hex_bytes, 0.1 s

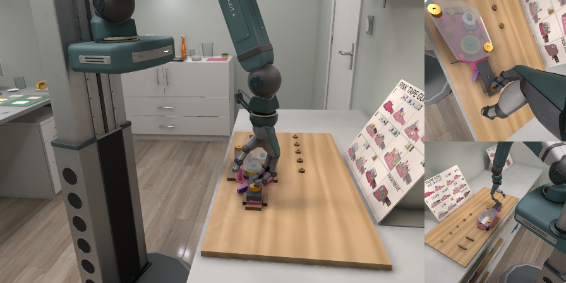R 76 389 785, -58 80 -17, 77 60 22, 53, tips 15 13 125, 24 80 125, 6 81 125. Base. Camera 493, -1 36 93, 100 3 0

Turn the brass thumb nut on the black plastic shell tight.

7C98097FA7FF64B5BD741800800800800800800800800800800800800
